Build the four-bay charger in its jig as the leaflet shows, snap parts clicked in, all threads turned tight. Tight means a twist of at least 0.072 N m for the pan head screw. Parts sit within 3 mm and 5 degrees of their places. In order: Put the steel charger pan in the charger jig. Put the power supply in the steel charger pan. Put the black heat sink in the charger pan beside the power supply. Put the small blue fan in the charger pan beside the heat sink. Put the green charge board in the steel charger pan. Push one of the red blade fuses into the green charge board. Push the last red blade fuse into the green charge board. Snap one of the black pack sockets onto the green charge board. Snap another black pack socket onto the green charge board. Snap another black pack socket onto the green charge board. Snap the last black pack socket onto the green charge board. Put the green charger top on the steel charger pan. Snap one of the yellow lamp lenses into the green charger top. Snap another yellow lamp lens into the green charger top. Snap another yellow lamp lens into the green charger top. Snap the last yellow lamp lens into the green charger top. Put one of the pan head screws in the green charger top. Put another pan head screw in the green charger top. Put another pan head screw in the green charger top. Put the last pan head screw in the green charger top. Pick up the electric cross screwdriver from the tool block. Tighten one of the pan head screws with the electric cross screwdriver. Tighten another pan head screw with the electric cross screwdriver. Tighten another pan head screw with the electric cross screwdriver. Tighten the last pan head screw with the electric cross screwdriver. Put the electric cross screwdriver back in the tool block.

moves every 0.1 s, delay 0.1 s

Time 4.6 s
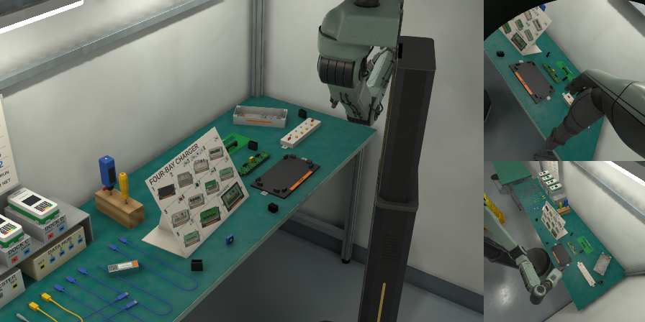C532 R613790811500600500402500521115t519487648i527625649m505626650r484626645e608755735

hold
Rt500498500i500503499m500501500
Rt500490496i500512494m500507496r500503498
Rt499481489i500521487m500513491r500510494
Rt502475483i500525481m500523484r500520487
Rt503479484i500520482m500522483r500522484
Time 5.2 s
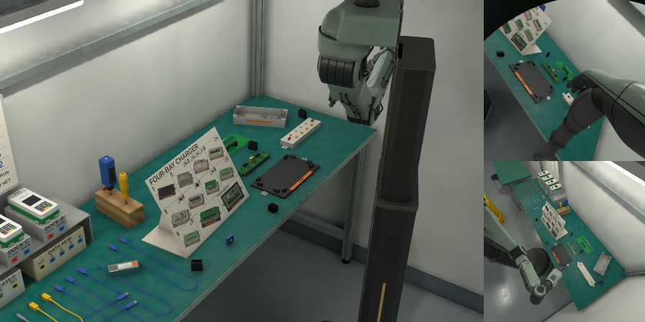C532 R613790811500600500402500521115t519469638i527643639m505639641r484636640e608755735

Rt501487488i500512487m500514488r500520483
Rt497494494m500508492r500511489
Rt498498497r500506494
Rt499500499i500499500m500501500r500501500
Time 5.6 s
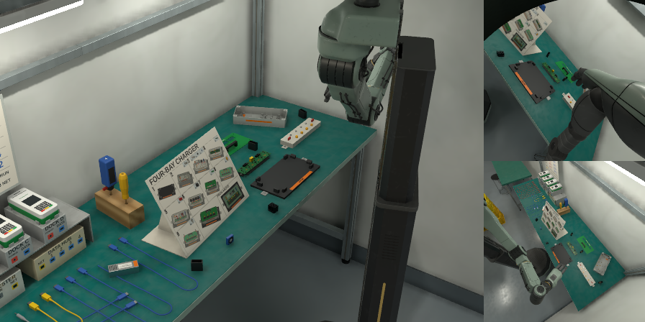C532 R613790811500600500402500521115t519456626i527655626m505655628r484655623e608755735

R495499500500501500500t500504503i500495505m500495505r500496505
R487497501500502500500t500507507i500492508m500491508r500492508
R475497503500505500500t500510510i500490510m500489510r500489509
R462498504500507500500t500511508i500489509m500489509r500488509
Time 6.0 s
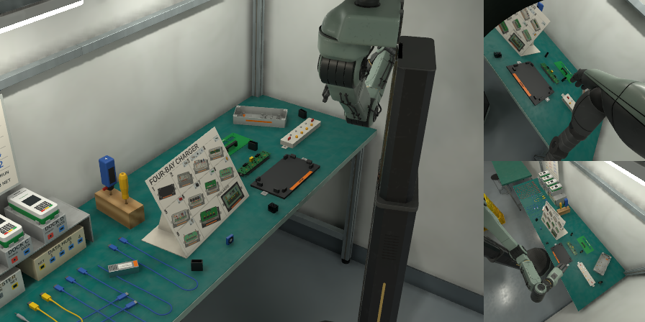C532 R607789812500600500403500525115t519463632i527648633m505647635r484648630e605757734

R454499504500508500500t500511508i500489509m500489509r500488509
R453500505500509500500t500509505i500494504m500494504r500496504
R460500504500508500500t500506504i500495504m500495504r500496503
R472500502500505501500t500504502i500496503r500497502
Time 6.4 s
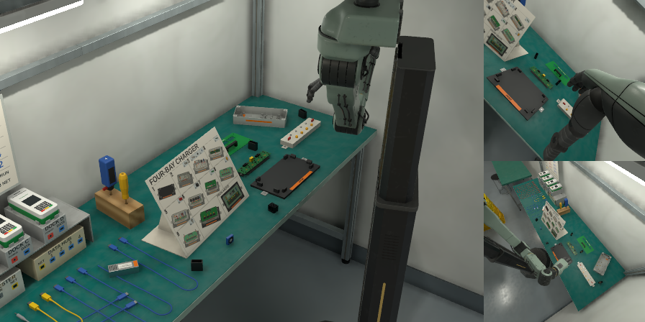C532 R587789814501600499407501537115t519475641i527638641m505637643r484639638e595763731

R485500501501503501500t500503501
R494500501t500500501i500496502m500497501
Rt500509502i500490503m500494501
Rt500499500i500499500m500500499
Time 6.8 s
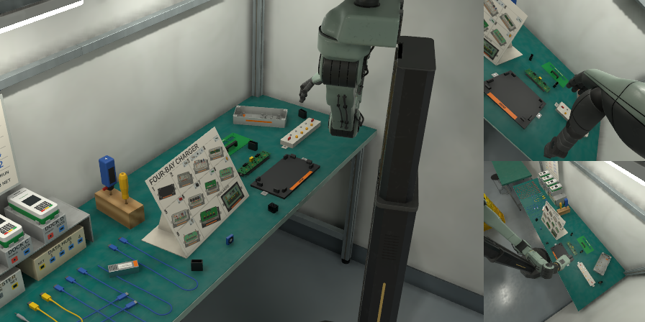C532 R583789814500600500408500540115t519478643i527632645m505633645r484636640e593764730

Rt500499499i500502499m500502499
R500502499
R500507499e500507500
R500514500e500515501
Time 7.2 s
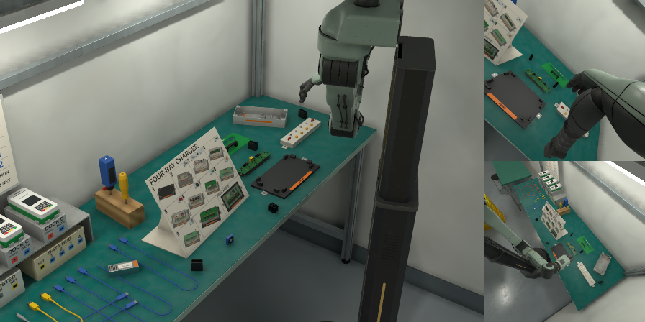C532 R583790814500600500408500540115t519478642i527634644m505635644r484636640e593766730

R500520500e500520501
R500525500e500521499
R500525500e500521499
R500521500e500520500
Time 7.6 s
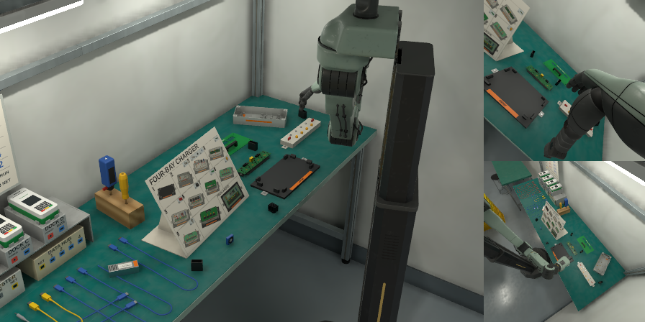C532 R583801814500600500408500540115t519478642i527634644m505635644r484636640e593775729

R500518500e500520500
R500519500e500520500
R500520500e500520500
R500520499e500520500
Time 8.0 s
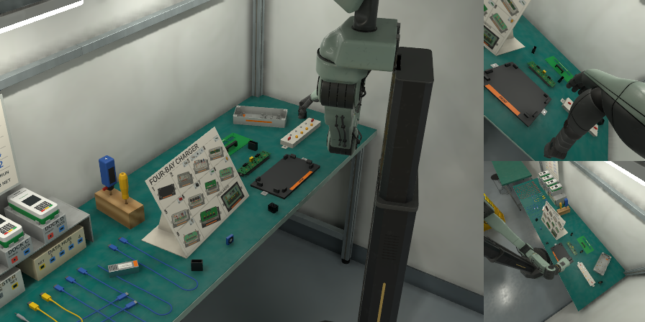C532 R583810814500600500408500540115t519478642i527634644m505635644r484636640e593784730

R500519499e500520500
R500520500e500520500
R500519500e500520501
R500517500e500520501
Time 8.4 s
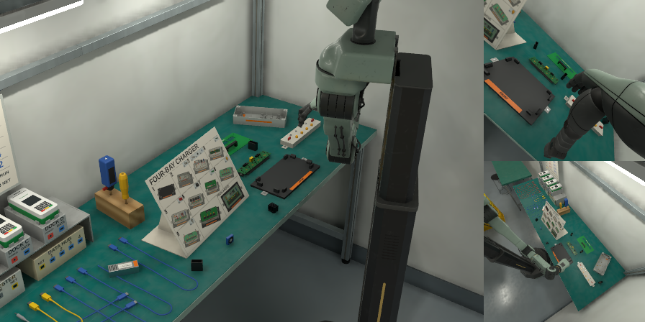C532 R583819814500600500408500540115t519478642i527634644m505635644r484636640e593793729

R500512500e501517502
hold
hold
hold
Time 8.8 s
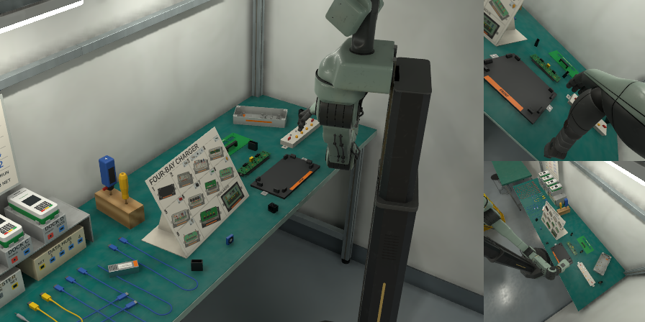C532 R583821814500600500408500540115t519478642i527634644m505635644r484635640e593797730

hold
hold
R500501500
B500500496
B500500488
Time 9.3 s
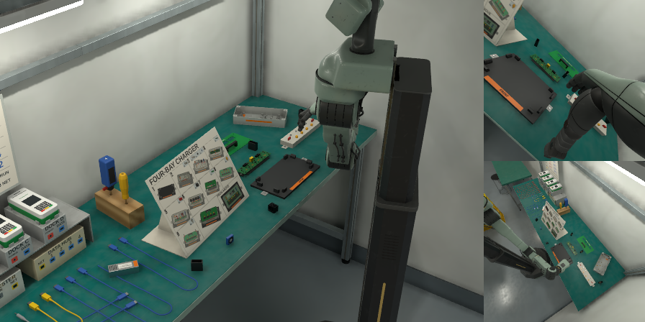C532 R584822814500600500408500540115t519478642i527634644m505635644r484635640e593797730

B500500478
R501500500 B500500469
B500500461
R501500500 B500500454
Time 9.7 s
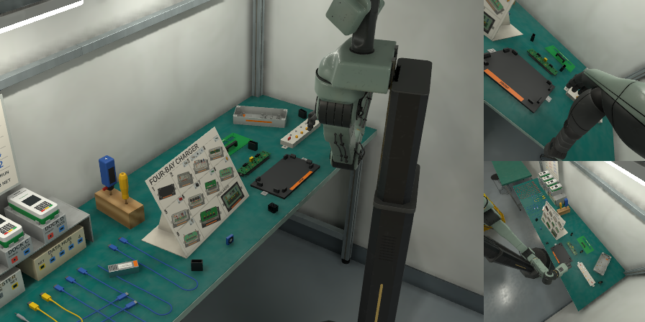C532 R597822815500600500412500548115t519478642i527634644m505635644r484635640e599797730

B500500448
R501500499 B500500443
B500500440
B500500437
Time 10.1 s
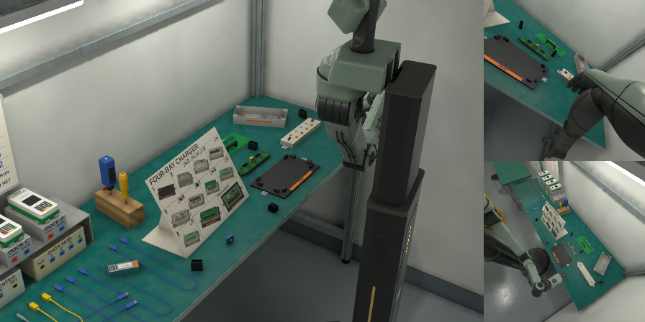C532 R623822812500600500422500562115t519478642i527634644m505635644r484635640e611797728

B500500435
B500500435
B500500438
B500500441
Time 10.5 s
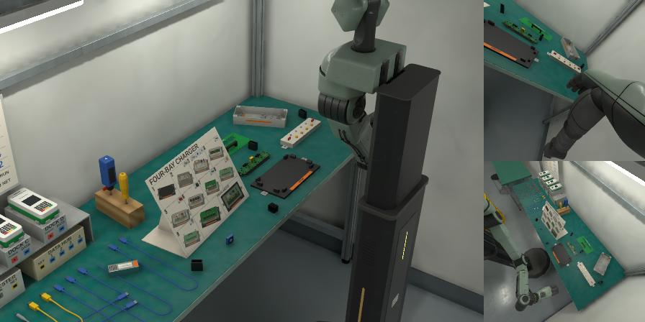C532 R652822804500600500436500577115t519478642i527634644m505635644r484635640e623797724

B500500445
B500500450
B500500457
B500500464
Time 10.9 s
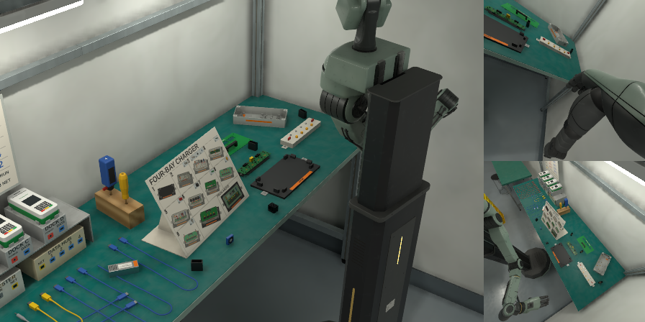C532 R673822793500600500448500586115t519478642i527634644m505635644r484635640e632797719

B500500472
R499500501 B500500481
B500500491
B503500500
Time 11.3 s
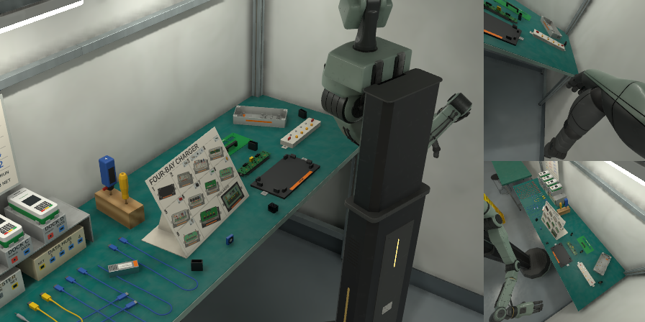C532 R681822789500600500454500589115t519478642i527634644m505635644r484635640e636797717

R499499500 B512500506
B525500511
B536501515
B544501520
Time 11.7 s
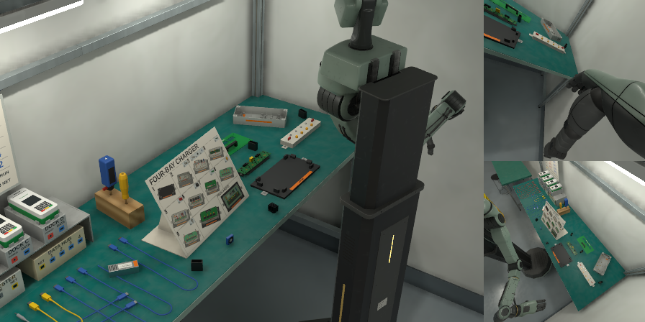C532 R671821798500600501451499587115t519478642i527634644m505635644r484635640e628797726

R498501502 B551501521
R499500500 B554501522
B555501523
B553501522
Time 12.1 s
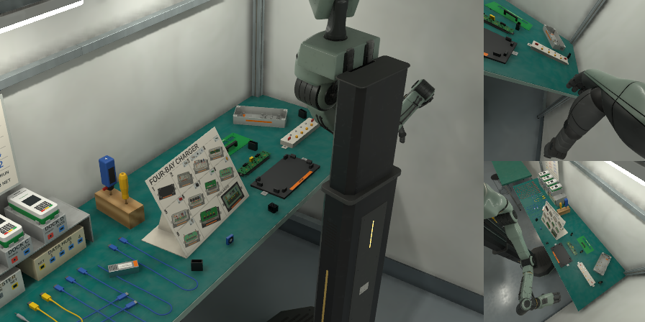C532 R646822821500600500445500584115t519478642i527634644m505635644r484635640e608797745

B548501520
B540501517
R502499498 B530501512
B518500507
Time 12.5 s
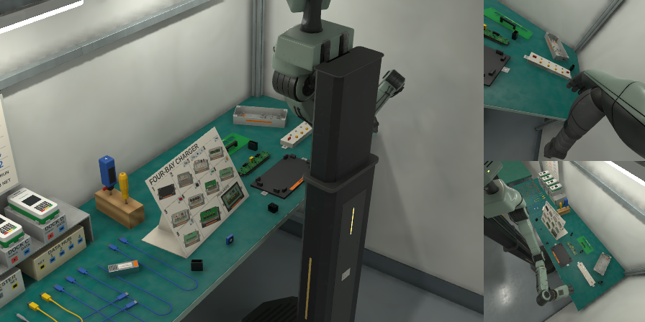C532 R625822838500600500441500581115t519478642i527634644m505635644r484635640e592797760

B507500502
hold
hold
hold
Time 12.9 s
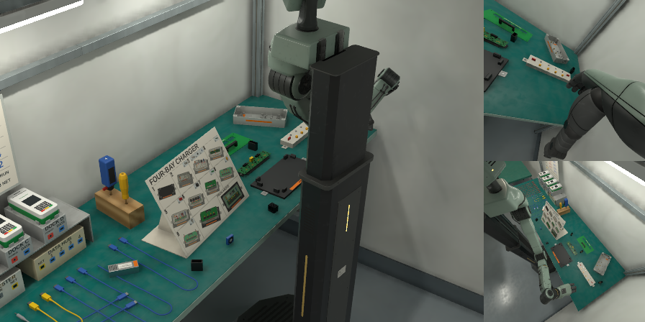C532 R625822839500600500441500580115t519478642i527634644m505635644r484635640e590797761

hold
R490502507500502500500
R479503515500505500500
R465506525500508500500
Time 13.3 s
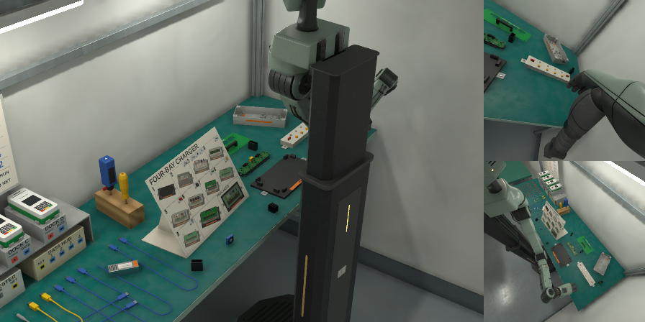C532 R620822842500600500444500583115t519478642i527634644m505635644r484635640e587798762

R454508533500511500500
R448509537500512500500
R446509539501512499500
R446509539501512499500
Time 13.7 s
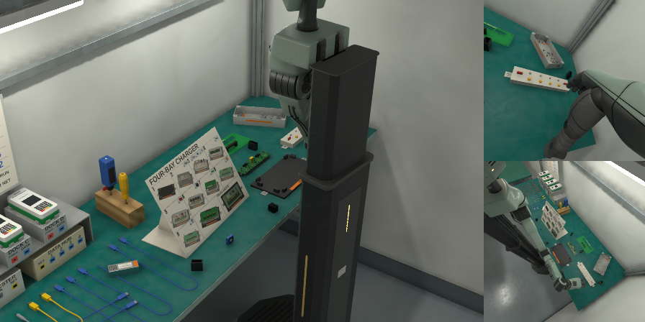C532 R598826858500600499459501591115t519478642i527634644m505635644r484635640e574802764

R446509539501513500500
R446509540501513500500
R445509539501512500500
R445508539501512500500
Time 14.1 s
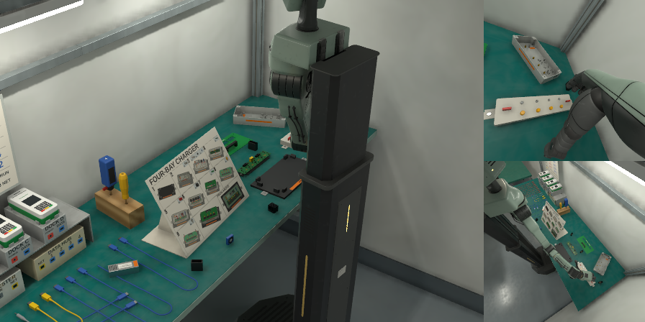C532 R574830875500600499477501597115t519478642i527634644m505635644r484635640e562802770

R446509539501513500500
R446509540502513500500
R446508539502512499500
R446508539501512499500
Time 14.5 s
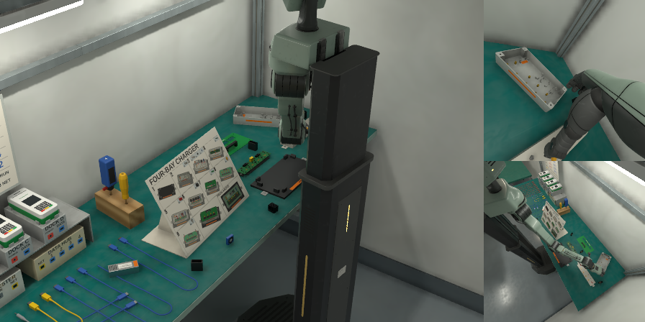C532 R551834892500600499497501600115t519478642i527634644m505635644r484635640e550797779

R447509538501512500500
R454512534502511500500
R462514527502509500500
R476514516502505500500
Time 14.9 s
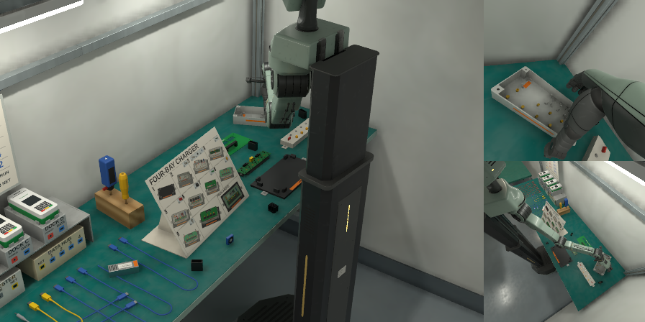C532 R530840906500600499513501599115t519478642i527634644m505635644r484635640e538786791

R490513507
R499509501
R501503500
hold
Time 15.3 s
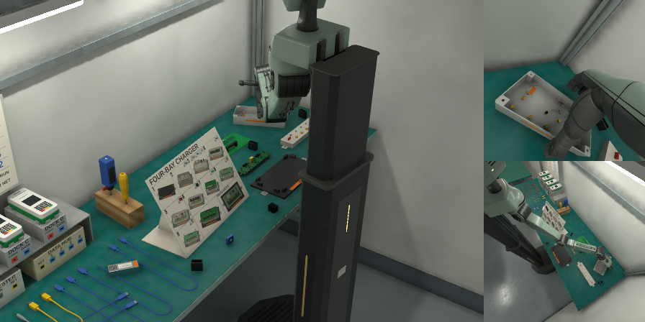C532 R528844908500600500515500599115t519478642i527634644m505635644r484635640e537785792

hold
hold
hold
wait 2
R499508500500501500500t500501501i500499501m500499501r500499501
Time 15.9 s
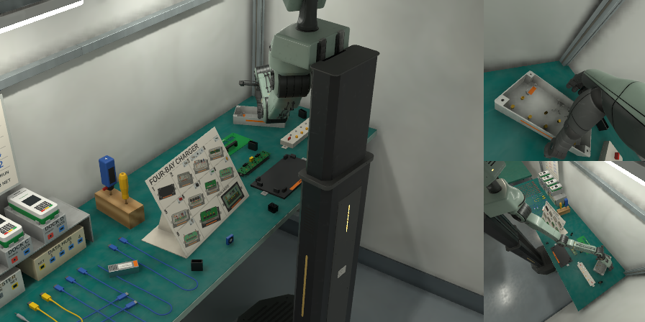C532 R528844908500600500514500599115t519478642i527634644m505635644r484635640e537785792

R500516500t500505503i500496503m500495503r500495503
R500518500t500508505i500492505m500492505r500492505
R500515501t500510505i500490505m500490504r500490504
R500509500500500500500t500511504i500489503m500489502r500489503
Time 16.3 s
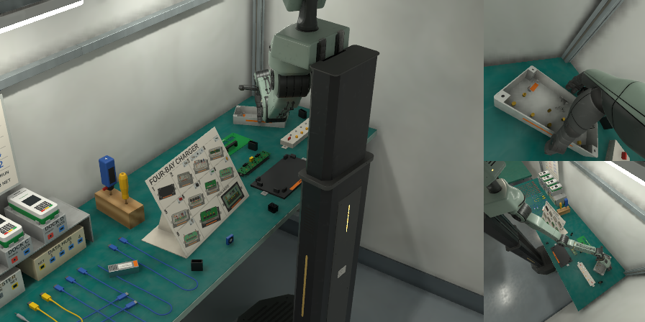C532 R528851908500600500515500599115t519484646i527627648m505627649r484628644e537784793

Rt500512503i500489502m500489501r500489501
Rt500509501i500501499m500490500r500489500
Rt500495498m500490500r500490500
Rt500501500i500494501m500498500r500499500
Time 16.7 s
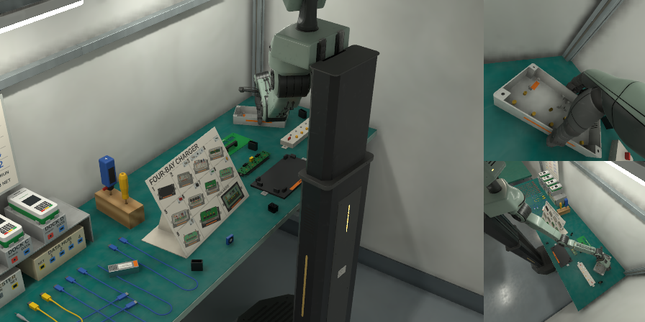C532 R528852908500600500515500599111t520491648i527624649m505618649r484617645e537784793

Rt500518503i500483503m500495501r500496501
Rt500537504i500475504m500493501r500496501
Rt500539503i500479502m500491500
Rt500543503i499473500m500484499
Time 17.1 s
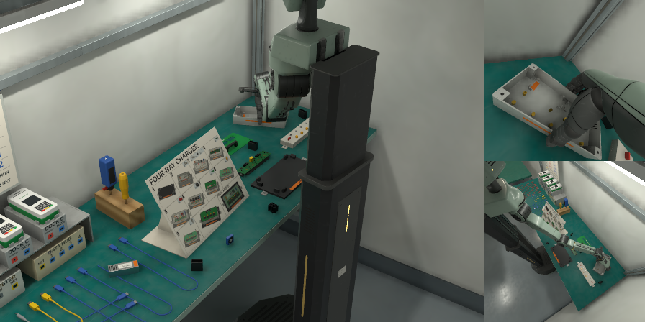C532 R528851908500600500515500599105t520492648i527617650m505617650r484617645e537784792

hold
hold
Ri500475501
hold
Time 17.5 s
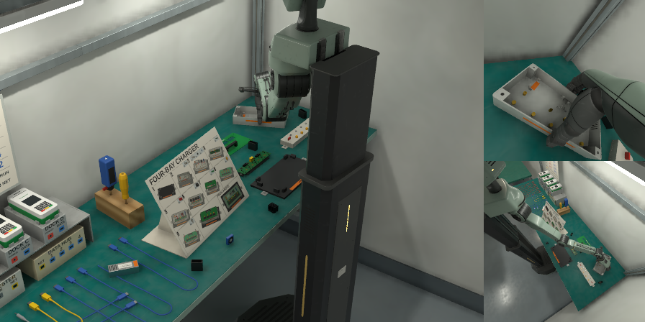C532 R528851908500600499515501599105t519491648i527615650m505616650r483616646e537784793

hold
R500500501
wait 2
R499491500500499500500
R496482497500498500500
R488478488501493500500
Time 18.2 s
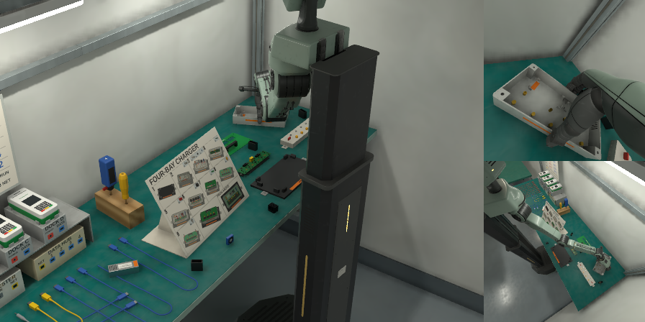C532 R527848908500600499514501599105t520492648i527616650m505616650r483616646e537785792

R479479477501488500500
R473484470500484500500
R470487468500482500500
R468490467499482500500
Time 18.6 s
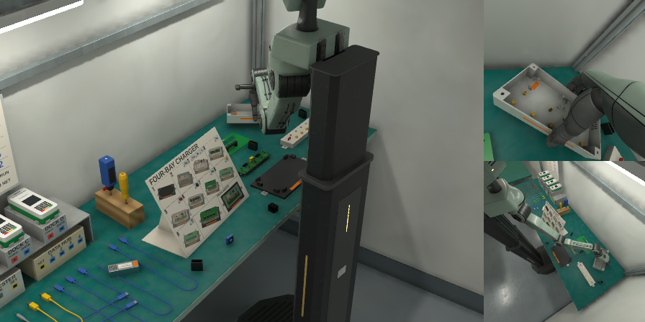C532 R516842896501600501491499600105t520492648i527616650m505616650r483616646e535795781

R468490467499482501500
R468490467499482501500
R468490466499481500500
R468490466499481500500t499543503m501485500r501495500
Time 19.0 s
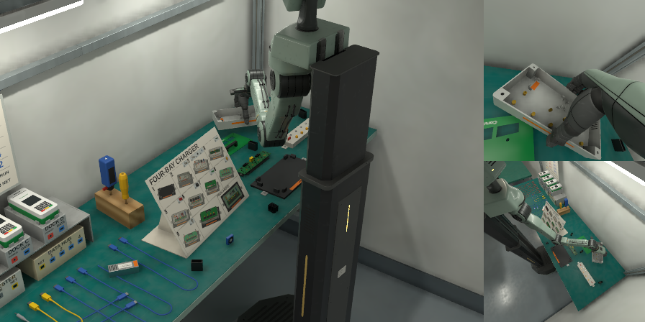C532 R502838881501600501464499593105t520492648i527616650m505616650r483616646e533802772

R469490467499482500500
R473491472498484501500
R479493478498488501500
R487495487499493500500
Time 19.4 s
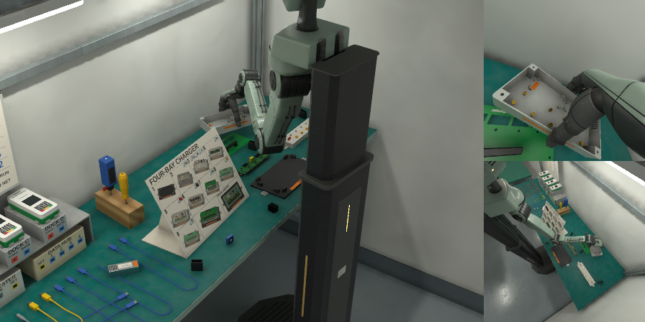C532 R491835868501600501443500582106t519491648i527616650m505616650r484617645e532805767

hold
hold
R501498500499500501500
hold
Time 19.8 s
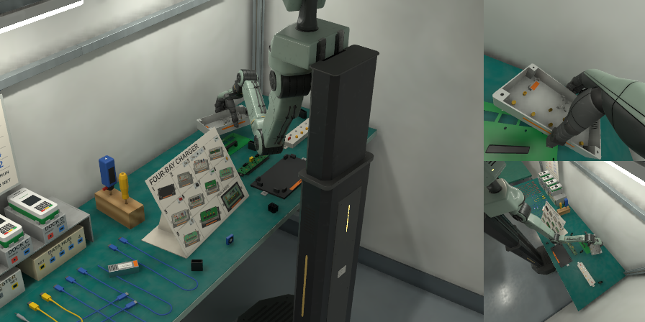C532 R490835867501600500441501581106t519491648i527616650m505616650r484617645e531805767

hold
B497500498
B489500496
B480500493
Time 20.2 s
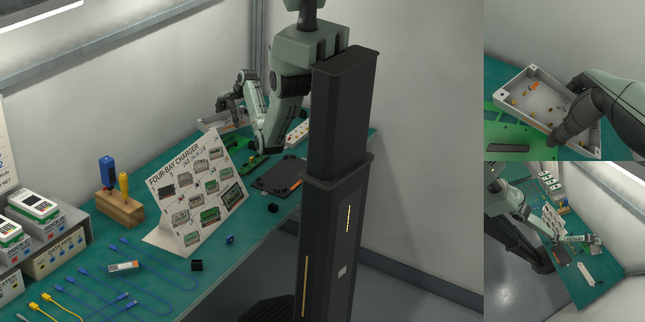C532 R491835867501600500442501581106t519491649i527616650m505616650r484617645e533805766

R502496498 B471500491
B463500488
B456501485
B450501483
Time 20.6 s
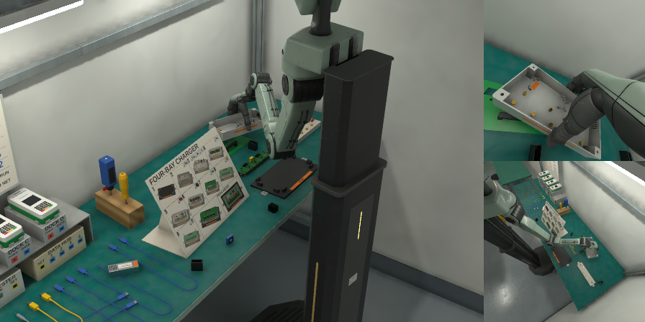C532 R509835858501600500445501583106t519491649i527616650m505616650r484617645e547805756

B445501483
B442501482
B440501481
B439501481
